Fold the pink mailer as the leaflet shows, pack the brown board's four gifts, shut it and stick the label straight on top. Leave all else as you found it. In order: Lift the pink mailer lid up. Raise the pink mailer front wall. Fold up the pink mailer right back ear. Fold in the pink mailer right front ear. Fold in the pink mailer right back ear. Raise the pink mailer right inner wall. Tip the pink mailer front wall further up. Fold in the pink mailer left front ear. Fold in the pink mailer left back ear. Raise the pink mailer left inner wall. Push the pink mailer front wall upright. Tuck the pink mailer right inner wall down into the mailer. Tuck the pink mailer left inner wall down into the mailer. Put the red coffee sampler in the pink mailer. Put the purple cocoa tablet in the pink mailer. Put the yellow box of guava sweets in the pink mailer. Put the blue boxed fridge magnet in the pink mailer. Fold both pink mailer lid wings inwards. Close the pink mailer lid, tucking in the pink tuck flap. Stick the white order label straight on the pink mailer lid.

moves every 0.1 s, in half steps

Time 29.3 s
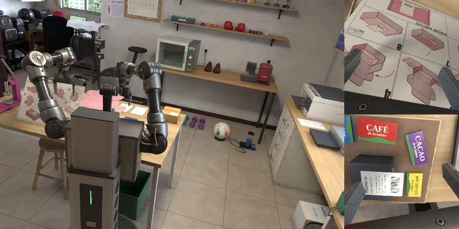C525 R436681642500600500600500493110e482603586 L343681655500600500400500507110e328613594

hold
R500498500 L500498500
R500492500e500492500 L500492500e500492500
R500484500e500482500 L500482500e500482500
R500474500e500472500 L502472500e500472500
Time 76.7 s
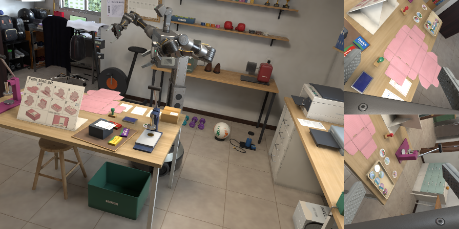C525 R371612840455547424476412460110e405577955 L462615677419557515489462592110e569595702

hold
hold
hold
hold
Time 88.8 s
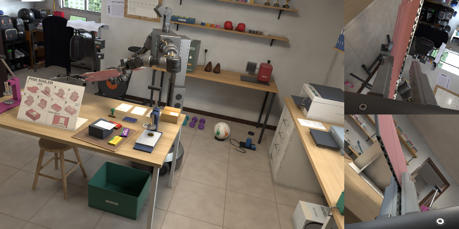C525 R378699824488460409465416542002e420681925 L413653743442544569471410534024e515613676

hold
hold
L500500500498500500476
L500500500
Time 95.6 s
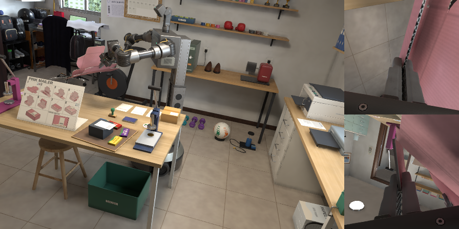C525 R355685852439521423575547453004e402632954 L363671798444576534436435541003e426624719

R507504491507498507500
R501502494502498498500 L497496508506496503500
R482490502486498470500 L497498508511496511500
R463476513468498442500 L497498508517496520500
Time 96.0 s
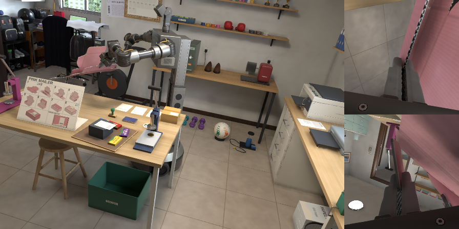C525 R354685852441522422578541452002e402631955 L362670798441574534438432540003e427626718

R452468522456498425500 L499498506522498527500
R451468525449500422500 L502502502522500529500
R451474527449500420500 L502502502522502531500e567580459
R451478527449500420500 L502502502524502531500
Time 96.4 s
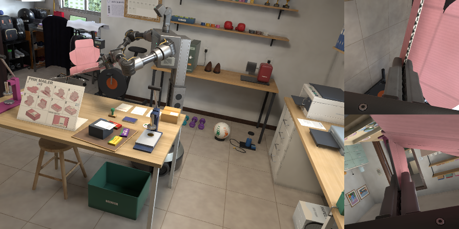C525 R344680858454525415583478449002e403624958 L362670799427555542454416529003e437640711

R455484524449500422500 L502500502525502533500
R460490521452502430538 L502500502522502531500
R477492511470502456500e492516487 L502500500515502522500
R491496505488502483500e495506493
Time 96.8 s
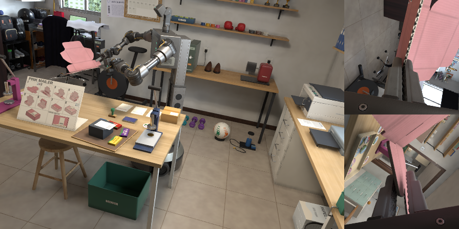C525 R336678862465519408561431463022e402626957 L362670799419534548471406518003e449654708

hold
hold
hold
R503500508
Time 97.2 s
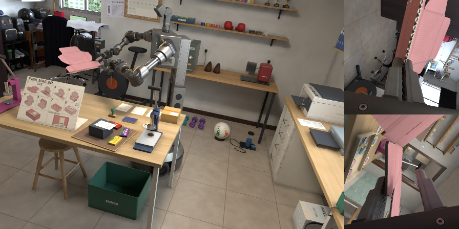C525 R336678862465518408561429463040e402626957 L362670799419533548472406517003e450655708

R516492544497502496500
R532486587495500493500
R539482612495500493500
R539484610495500493500
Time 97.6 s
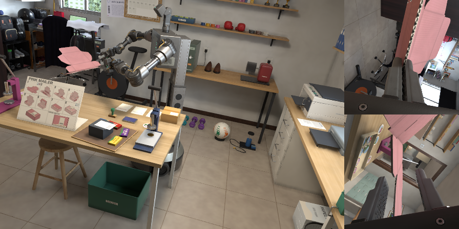C525 R341675877465517408558426465040e411624966 L362670799419533549472406517003e450655708

R525490567
R509496523
hold
hold
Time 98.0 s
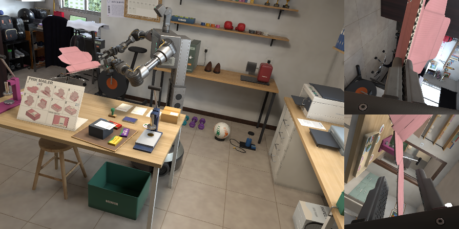C525 R344674886465517408556425465040e416622971 L362670799419533548472406517003e450655708

hold
hold
R502500502 L502496502
hold
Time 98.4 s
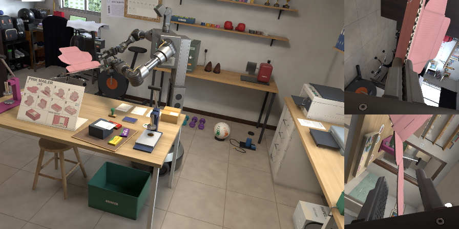C525 R344674886465516408556425466040e416622971 L362670799419533548472406517003e450655708

hold
hold
L502498502
hold
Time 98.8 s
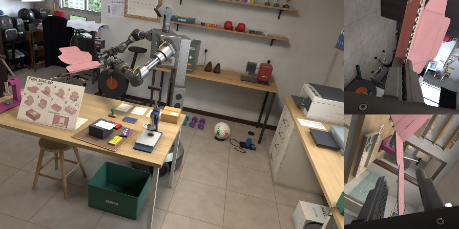C525 R344674886465516408556425466040e416622971 L363670799419533548472406517003e450655708

R500494500 L500496500
R500486500e498482498 L500486500e502490500
R500472500e496468499 L500470500e502474500
R502456500e498458500 L502456500e502460500
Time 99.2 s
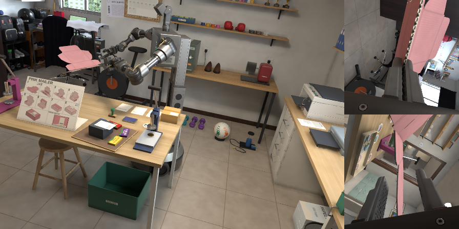C525 R344670886465516408556425466040e416619971 L362666799419533548472406517003e450652708

R504448499e503454504 L502448500e500454498
R502448500e502452502 L500446500e500454498
R500450500e500454500 L500448500e500454500
R498456500e500456500 L500454500e502458500
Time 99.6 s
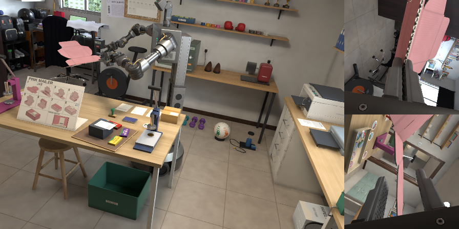C525 R344659886465516408556425466040e416609971 L362655799419533548472406517003e449642708

R500458500e500458500 L500458500e502460500
R500458500e500458500 L500458500e502460500
R500456500e500456500 L502456500e502458500
R500456500e500456500 L502454500e502458500
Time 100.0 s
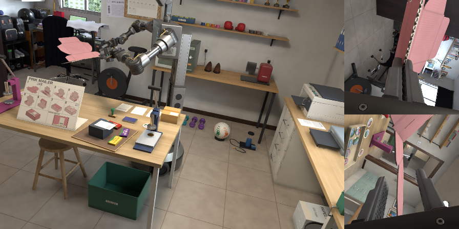C525 R344651886465516408556425466040e416600971 L363646799419533548472406517003e449633708

R502456500e500456500 L500456500502500502500e502460500
R502458500e500458500 L500458500e502460500
R500462500e498460498 L500462500e504464501
R500474500e495468495 L500472500e506470503
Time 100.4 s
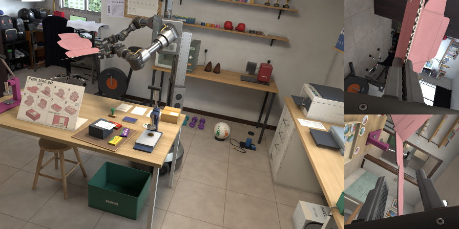C525 R344642886465516408556425466040e416591971 L362638799419532549472405517003e450625708

Le504486503
hold
hold
R500496500
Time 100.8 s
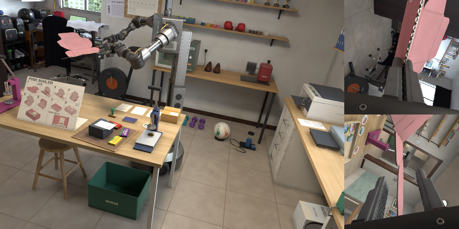C525 R344642886465516408556425466040e416589971 L362638799419533549472405517003e450623708

hold
L502496498
B500500494
B500500483
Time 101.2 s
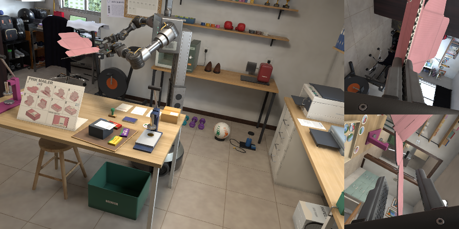C525 R345642887464516408556425465040e417589971 L362638800419532550472405517003e450622708

L500498502 B500500469
R501500506 L501498506 B500500457
L501498508 B500500447
R503500506 B500500438
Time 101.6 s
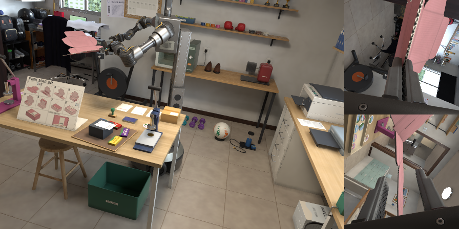C525 R353642909453516414551425458040e433589981 L358638820427532560475405521003e435623716

L500498502 B500500431
B500500426
R502498500 B500500422
L502498502 B500500420
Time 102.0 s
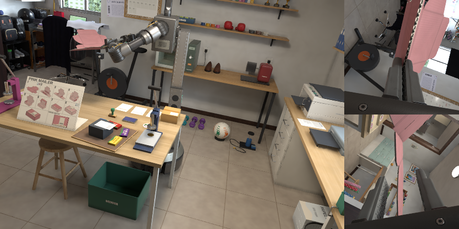C525 R372642940435517426540425448040e465589993 L358638853442532574480405526003e411623733

B500500420
B500500424
B500500430
L499498496 B500500435
